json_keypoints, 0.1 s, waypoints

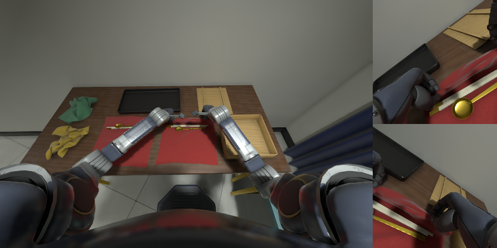R 547 -108 48, 5 10 -99, 100 0 5, 0, tips 15 44 122, 21 57 125, 4 54 124, -12 52 121, -27 54 109. L 547 91 14, 0 -10 -100, -100 1 0, 7, tips 16 -37 123, 21 -59 125, 5 -60 124, -12 -56 122, -28 -58 109. Base. Head 0 57. Camera 103 0 674, 54 0 -84, 0 -100 0
{"right": {"points": [541.0, -119.6, 167.7, 537.0, -107.6, 47.9, 557.0, -107.6, 48.9], "thumb": [15.5, 44.3, 121.9], "index": [21.3, 56.5, 124.9], "middle": [4.5, 54.4, 124.0], "ring": [-12.4, 52.2, 121.4], "little": [-27.1, 53.7, 109.3]}, "left": {"points": [546.5, 102.5, 133.5, 533.4, 90.9, 14.0, 560.6, 90.8, 14.1], "thumb": [15.6, -37.5, 123.4], "index": [20.9, -59.4, 124.9], "middle": [4.5, -59.9, 123.8], "ring": [-12.1, -55.9, 121.5], "little": [-27.9, -57.6, 109.3]}, "base": [0.0, 0.0, 0.000], "head": [0.002, 0.999]}

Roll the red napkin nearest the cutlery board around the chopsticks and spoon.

{"right": {"points": [542.6, -119.8, 167.6, 537.2, -107.5, 47.9, 557.2, -107.6, 48.7], "thumb": [16.8, 53.7, 117.9], "index": [20.6, 48.5, 121.8], "middle": [4.6, 52.7, 123.3], "ring": [-12.4, 52.1, 121.4], "little": [-27.0, 53.6, 109.3]}, "left": {"points": [543.3, 102.6, 130.8, 532.9, 90.9, 11.4, 552.9, 90.8, 11.3], "thumb": [15.6, -44.5, 121.4], "index": [20.9, -55.2, 124.0], "middle": [4.5, -58.9, 123.8], "ring": [-12.1, -56.7, 121.6], "little": [-27.8, -58.5, 109.3]}, "base": [-0.2, -0.2, 0.000], "head": [0.013, 0.989]}
